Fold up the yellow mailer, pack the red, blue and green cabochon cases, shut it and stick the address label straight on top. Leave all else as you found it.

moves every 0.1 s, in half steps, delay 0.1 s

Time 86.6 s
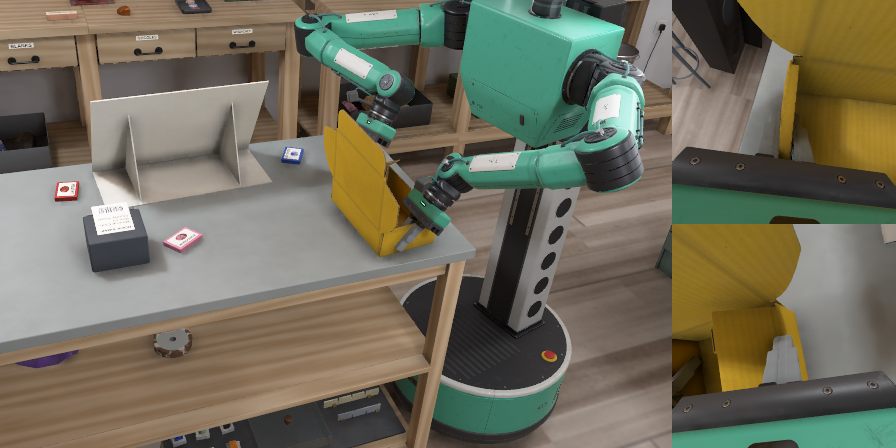C534 R531721630460583461455519587000e502674728 L556743579443577473453495588010e641654534

hold
hold
R503500500
hold
hold
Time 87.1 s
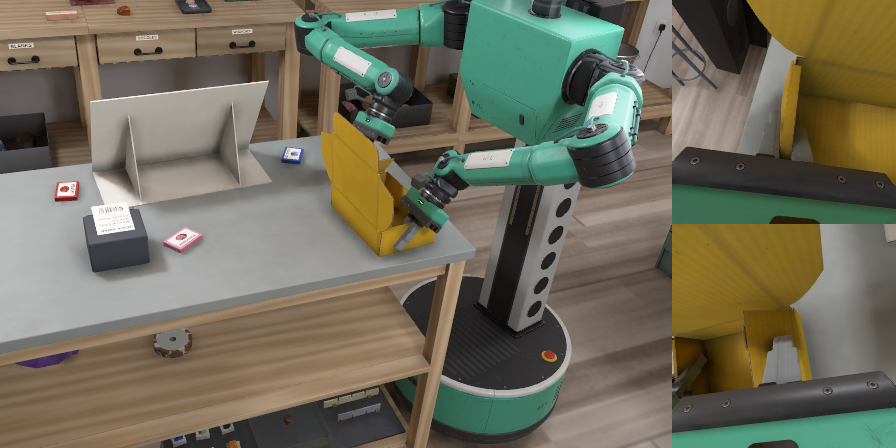C534 R531720630461583459454521586000e502674729 L556744580445578471453500588009e637653535

R501500502
R501500502
R501500502
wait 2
R505504491505500506540
R507508484507502512540
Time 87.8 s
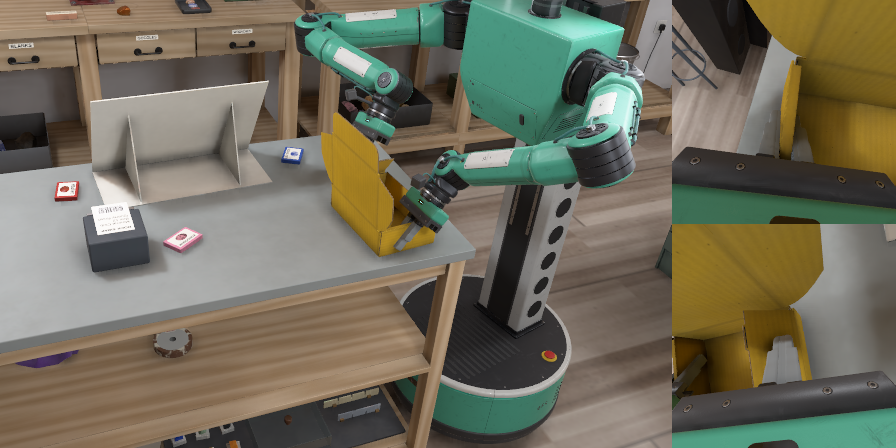C534 R531721629460583460454519587012e502674728 L556744580445578470453500588009e637653535

R509510482507502515540
R505512488507500515530
R502512496508500516500
R500510503508500516500
R498512504510500515500
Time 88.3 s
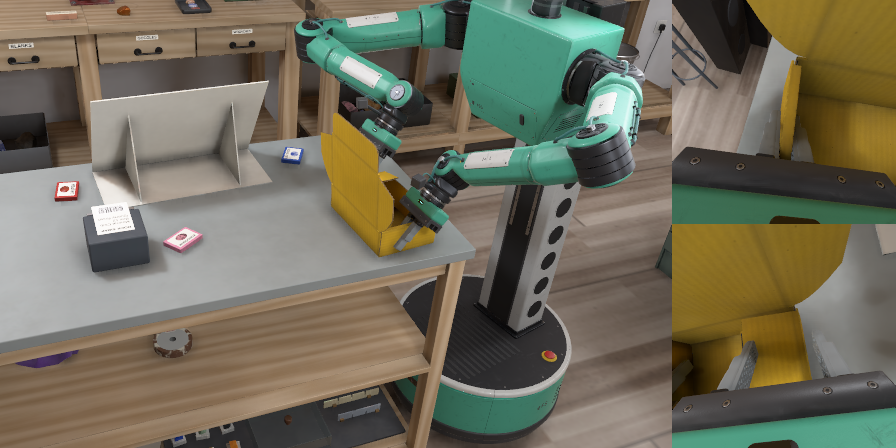C534 R532724627449579466453508588064e503674719 L556744580445578470453500588009e637653535

R498516504509502514500
R500528503
R501538504503500503500
R499542506
R498542510
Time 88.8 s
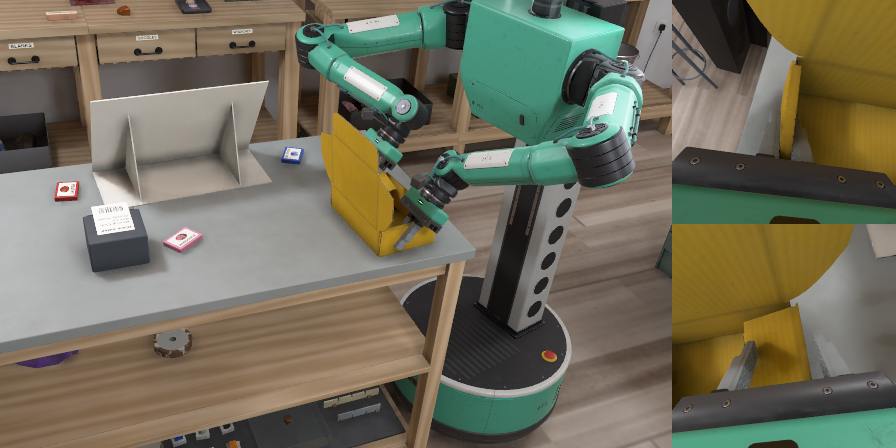C534 R531732628443576470453500588064e504678714 L556744580445578470453500588009e637653535

R497536513
R496530514
R495522512
R495514509
hold
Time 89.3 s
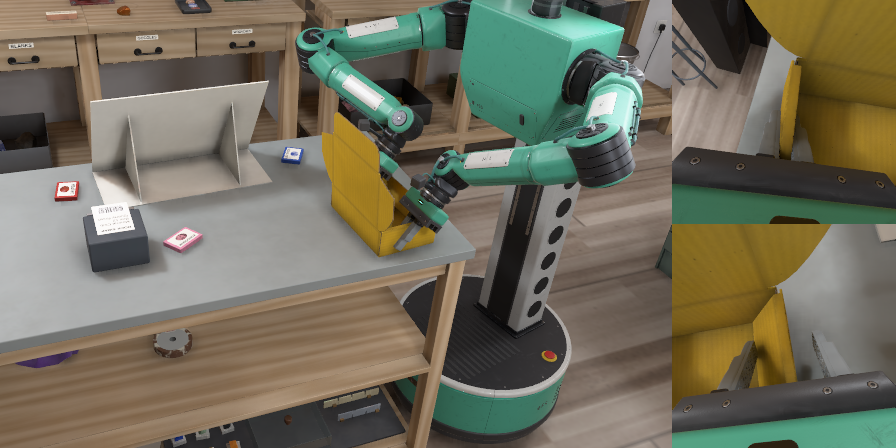C534 R530739630443576470453500588064e504681717 L556744580445578471453500588009e637653535

hold
R501500502
R501500502500500500500
R501500502500500500460
R501500502500500500460
R501500502500500500460
R500498503501500502462
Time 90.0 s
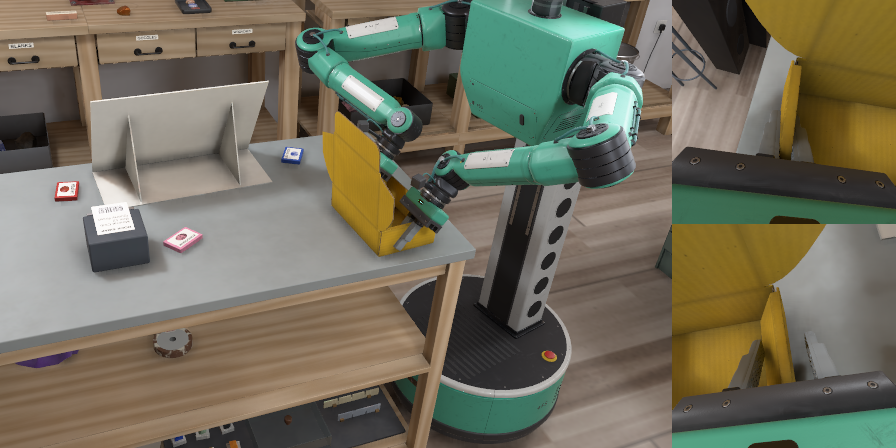C534 R530739630444577469452501588028e504681718 L556744581444578471454500589009e637653535

hold
hold
hold
hold
R500506500500500500497
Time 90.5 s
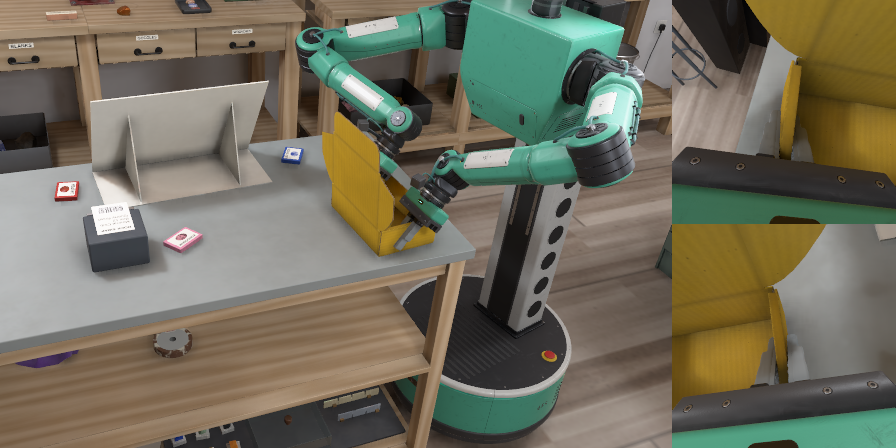C534 R530739631443576469453500588009e504681718 L556744580445579471453500588009e637653535

R501510502
R500516503
R500522503503500500508
R500530503
R500530503501500502508
